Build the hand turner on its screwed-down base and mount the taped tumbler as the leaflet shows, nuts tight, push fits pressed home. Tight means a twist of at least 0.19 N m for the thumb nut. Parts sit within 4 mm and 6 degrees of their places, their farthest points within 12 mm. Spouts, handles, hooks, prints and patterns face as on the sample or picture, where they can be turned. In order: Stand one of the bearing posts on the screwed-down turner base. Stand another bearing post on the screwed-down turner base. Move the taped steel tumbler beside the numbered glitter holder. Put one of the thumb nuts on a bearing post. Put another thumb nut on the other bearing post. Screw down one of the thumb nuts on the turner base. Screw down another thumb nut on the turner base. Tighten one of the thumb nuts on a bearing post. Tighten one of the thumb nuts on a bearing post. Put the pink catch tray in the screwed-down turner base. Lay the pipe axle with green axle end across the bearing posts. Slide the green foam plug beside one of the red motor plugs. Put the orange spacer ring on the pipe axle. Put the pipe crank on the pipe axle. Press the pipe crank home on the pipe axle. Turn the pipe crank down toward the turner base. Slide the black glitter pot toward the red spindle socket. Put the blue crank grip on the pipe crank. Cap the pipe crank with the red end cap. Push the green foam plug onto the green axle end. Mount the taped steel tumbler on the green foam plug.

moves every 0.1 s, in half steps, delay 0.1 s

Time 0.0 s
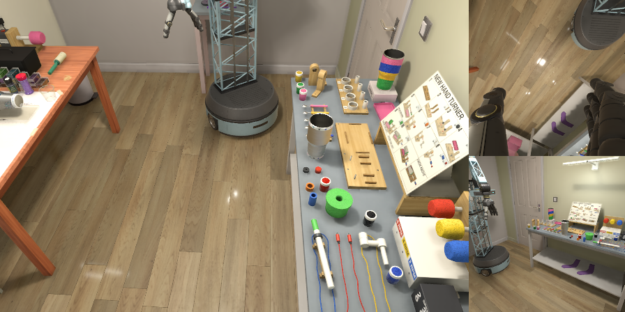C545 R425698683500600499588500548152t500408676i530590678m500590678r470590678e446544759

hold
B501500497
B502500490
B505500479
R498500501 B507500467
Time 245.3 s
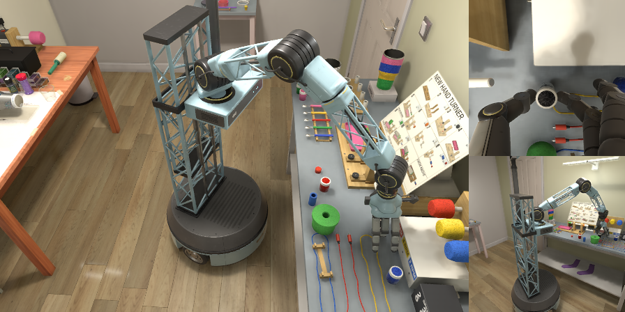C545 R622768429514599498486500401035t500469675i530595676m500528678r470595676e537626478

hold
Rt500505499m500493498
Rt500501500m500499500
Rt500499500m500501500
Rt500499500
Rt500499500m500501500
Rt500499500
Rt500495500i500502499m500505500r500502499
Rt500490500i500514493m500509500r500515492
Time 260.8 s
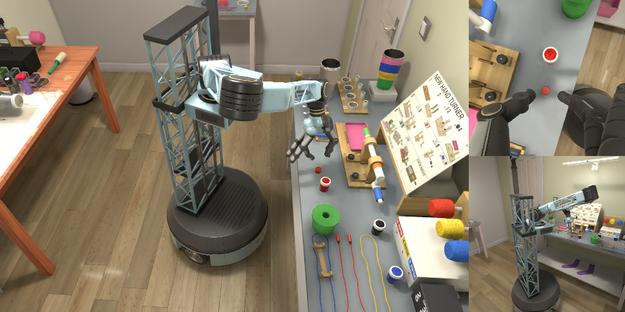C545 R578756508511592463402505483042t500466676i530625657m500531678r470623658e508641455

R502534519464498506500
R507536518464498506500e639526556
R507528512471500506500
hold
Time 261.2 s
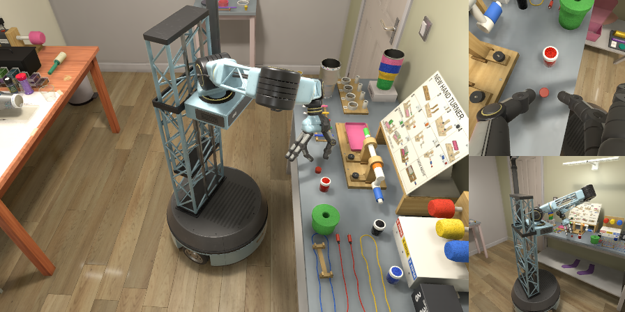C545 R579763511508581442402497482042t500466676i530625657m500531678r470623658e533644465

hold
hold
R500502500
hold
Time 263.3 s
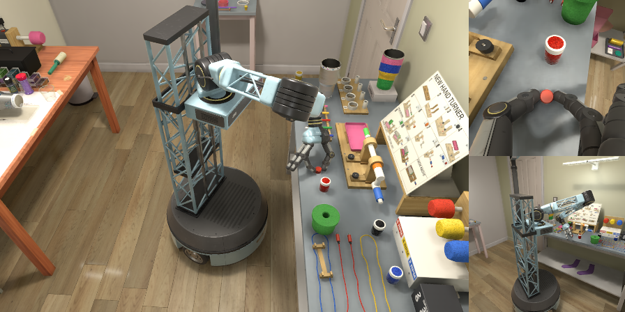C545 R581776508507578438402495482023t500476676i530625657m500522678r470623658e539654465

Rt500518492i500493506m500470486r500494505
Rt500514494i500491508m500478491r500490508
R500490500t500511496i500492507m500483494r500490508
R500476500i500492506r500493505
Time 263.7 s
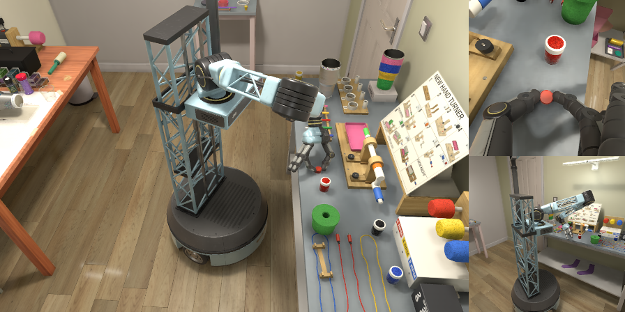C545 R581776508507578438402494482021t500476675i530617664m500520677r470612667e538654465

R501460494508500501500i500492506r500496502e464452494
R504450486523500499500i500494504r500498501e419430481
R508444478532500497500t500512495i500495503m500481492r500496502e383430465
R514448470536500496500t500515494i500498501m500477490r500493504
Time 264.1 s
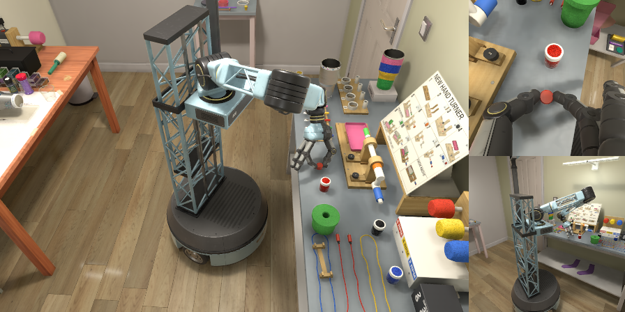C545 R581767506507585448402497482021t500476675i530608670m500520677r470608670e525643462

R523456458539502497500t500518493i500496502m500472487
R529464447539502497500t500521492i500495503m500469485r500494503
R531466443539502497500t500523490i500495503m500465482r500496502e378510458
R538466433543500496500t500526488i500495503m500461479r500496502e379532457
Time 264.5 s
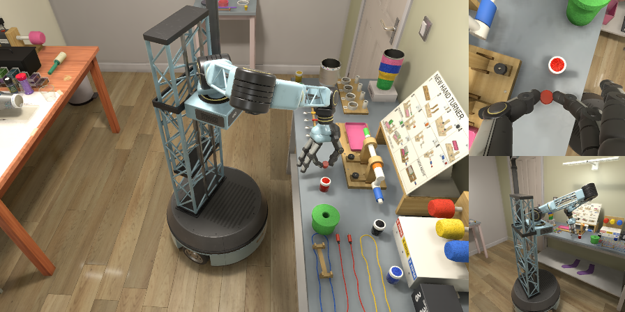C545 R586759498508595471401503483020t500477675i530603673m500520677r470600674e501640454

R551462408551502496500t500527488r500496502e381558453
R561464388556502495500i500498501m500460479e399586453
R565470381556502495500e432606458
R562480387553502495500e466616465
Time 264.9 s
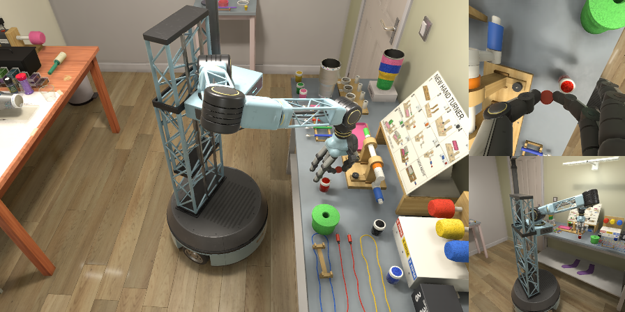C545 R597752479510599506401511487019t500477674i530600674m500520677r470597676e482654445

R558488395550502498500e497612474
R556498402547502497500i500499500r500498500e519608482
R551504411546502499500e535602489
R544512422543502498500
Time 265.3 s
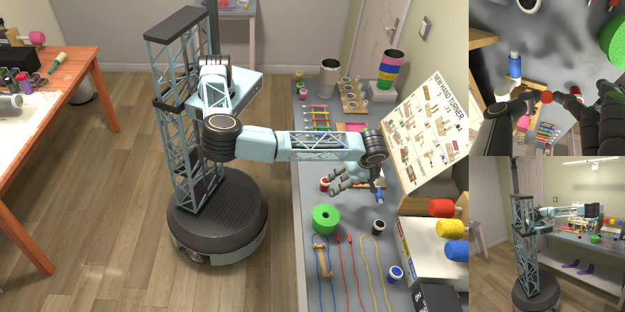C545 R608750460512592538401516493019t500477674i530599675m500520677r470595676e485675441

R539514431541502500500i500497501
R536518437541502500500
R532526448541502500500i500496501m500460478
R528534461544502500500
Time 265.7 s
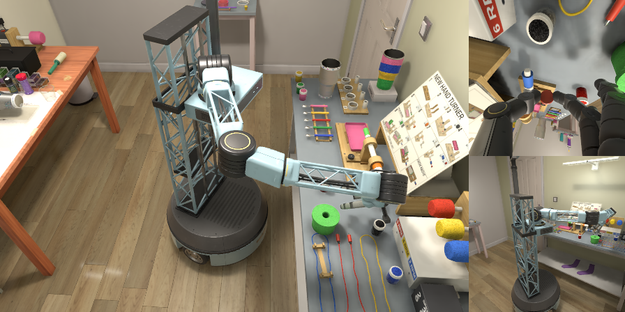C545 R615753447513576563402517499019t500477674i530596676m500520677r470595676e497692442

R524540472543500501500
R530542483530500501500
R536540494513500500500
R541534503
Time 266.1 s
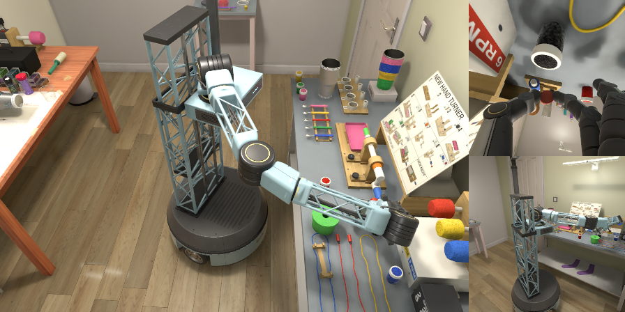C545 R621760443513561578402517503019t500477674i530594676m500520677r470595676e512704447

R537532504
R530526501t500522491i500499501m500465483r500498501
R518518500t500516494i500495502m500473488r500495502
Rt500511497m500481493
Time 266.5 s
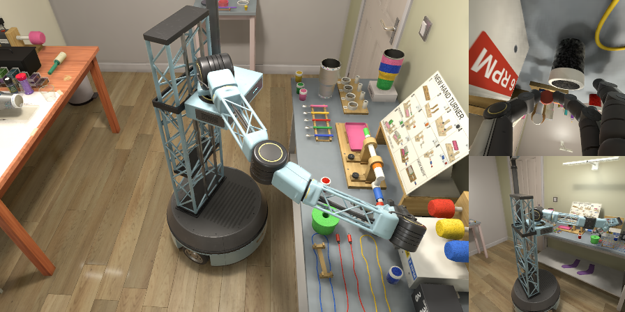C545 R627766444513561578402517503020t500477674i530593677m500520677r470593677e521707451

R503502500i500498501r500498501
Ri500502500m500482493r500502500
hold
hold
R503502503501504502500i500501499r500501499
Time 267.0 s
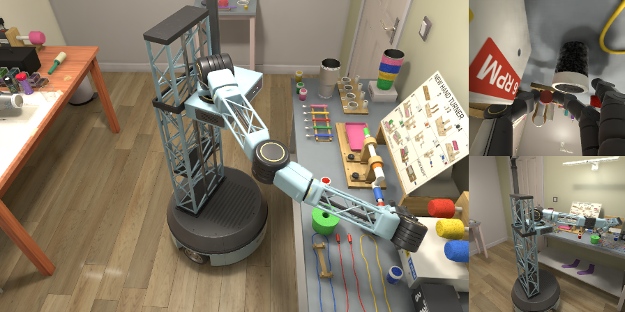C545 R627766444513562578402517503021t500476675i530593677m500520677r470593677e521707451

R506504508503506500500
R506504513
R503502516502504499500
R501500517
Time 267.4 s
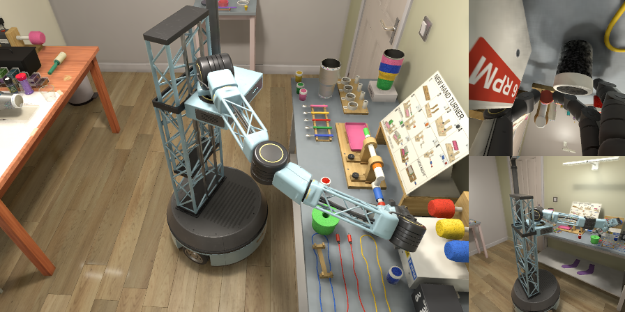C545 R628767445515561578402517506021t500476675i530593676m500520677r470594676e519708450

R501500517
R502500519
R501500517
R499498514
